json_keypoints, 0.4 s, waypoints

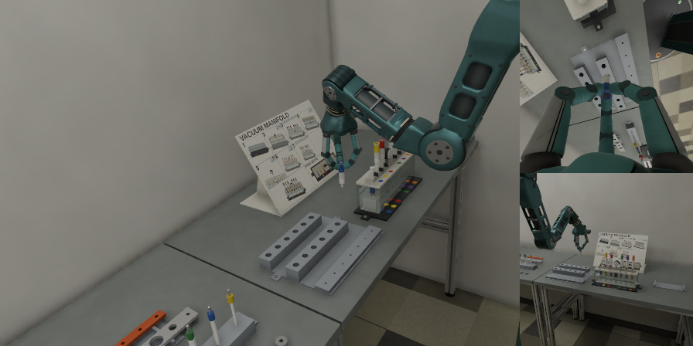R 440 137 227, 0 1 -100, -91 41 1, 10, tips 0 -13 151, 12 7 151, -12 7 151. Base. Camera -405 653 674, 86 -29 -41, -38 -91 -15
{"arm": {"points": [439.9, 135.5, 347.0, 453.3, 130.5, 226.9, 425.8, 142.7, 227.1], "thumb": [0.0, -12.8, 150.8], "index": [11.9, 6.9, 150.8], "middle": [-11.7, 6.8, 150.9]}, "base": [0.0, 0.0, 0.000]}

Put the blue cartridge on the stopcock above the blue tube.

{"arm": {"points": [487.7, 24.6, 377.5, 497.1, 21.4, 257.5, 478.2, 27.8, 257.5], "thumb": [0.0, -3.0, 146.4], "index": [-1.1, -0.5, 143.3], "middle": [2.1, -1.1, 143.0]}, "base": [-0.2, 0.0, 0.000]}
